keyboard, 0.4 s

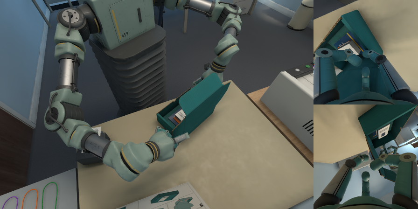R 39 548 235, 56 64 52, 7 -66 75, 9, tips 0 0 147, 16 9 108, -16 9 108. L 190 617 484, -25 94 -23, 77 34 54, 10, tips 0 -1 146, 16 -9 108, -17 -10 108. Base. Camera 704, -6 81 58, 100 7 0

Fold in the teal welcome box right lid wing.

R> d3 f1 L> z18
